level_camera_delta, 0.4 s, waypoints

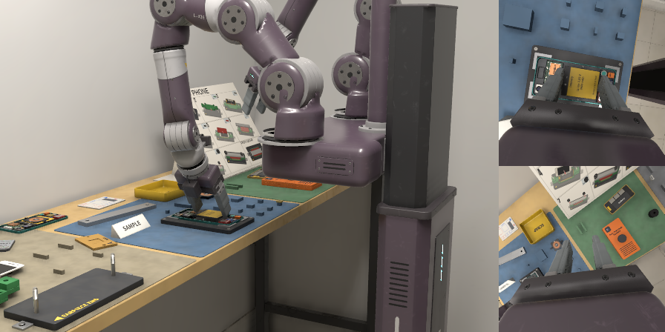R 12 220 1872, -32 85 42, 81 1 59, 39. L -89 417 1574, 25 84 48, 88 1 -48, 67. Base. Camera 455, 0 20 98, 100 0 0

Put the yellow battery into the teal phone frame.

R500500499 L500504500499499500497 B500500500
